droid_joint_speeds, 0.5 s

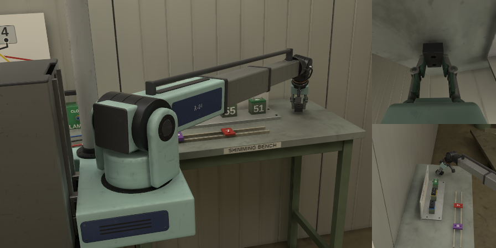R joints -43 87 273 254 11 -60 -24, 825 764 37, 22 42 -88, -89 45 0, 34. Torso joints 647. Base. Camera -3 -839 578, 18 93 -33, 98 -21 -4

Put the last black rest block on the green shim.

[-0.12, 0.09, -0.054, -0.053, -0.35, -0.03, 0.75, 0.75, 0.000, 0.000, 0.000, 0.000]
